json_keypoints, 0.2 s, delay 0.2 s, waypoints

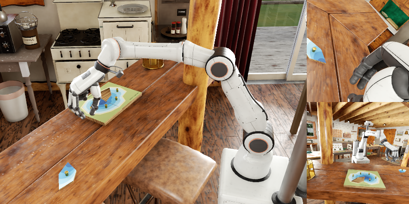R 761 90 160, 3 3 -100, 80 60 4, 19, tips 21 47 176, 33 87 178, 9 87 178, -14 57 94, -30 56 84. Base. Camera 248 1023 895, 20 -81 -55, -97 -24 0
{"arm": {"points": [757.6, 86.2, 280.0, 745.2, 78.1, 159.3, 776.7, 101.6, 160.9], "thumb": [20.8, 46.6, 176.2], "index": [33.4, 87.3, 178.0], "middle": [9.3, 87.2, 177.9], "ring": [-13.8, 57.1, 93.9], "little": [-30.0, 55.8, 84.5]}, "base": [0.0, 0.0, 0.000]}

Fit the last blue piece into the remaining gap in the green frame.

{"arm": {"points": [758.9, 150.0, 270.7, 747.8, 140.7, 150.0, 776.9, 167.4, 151.7], "thumb": [21.0, 47.1, 176.2], "index": [33.9, 87.6, 178.0], "middle": [9.3, 87.1, 177.9], "ring": [-13.9, 57.1, 93.7], "little": [-30.4, 55.9, 84.1]}, "base": [0.7, 0.0, 0.000]}
